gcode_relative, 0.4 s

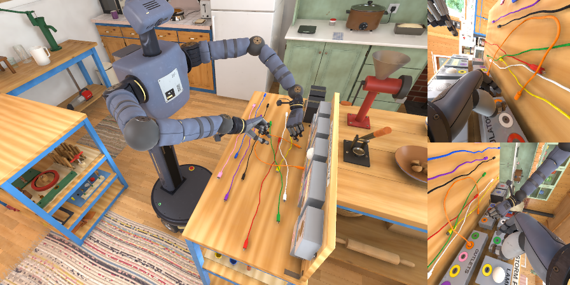R 581 34 1053, 80 16 -57, -19 98 0, 12, tips 15 28 124, 15 66 126, 6 43 74, -10 40 66, -21 39 59. L 668 245 929, 58 -10 -81, 13 99 -3, 12, tips 15 -28 124, 15 -65 125, 7 -43 74, -10 -40 66, -21 -39 60. Base. Camera 792 -611 1691, -43 57 -70, 83 55 -7

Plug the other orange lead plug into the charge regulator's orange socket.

T1 G91 G1 X0.0 Y0.0 Z0.0 A0.0 B0.0 C0.0 S12.5
T2 G91 G1 X-1.6 Y-0.5 Z-35.0 A-1.9 B-14.0 C0.9 S11.7
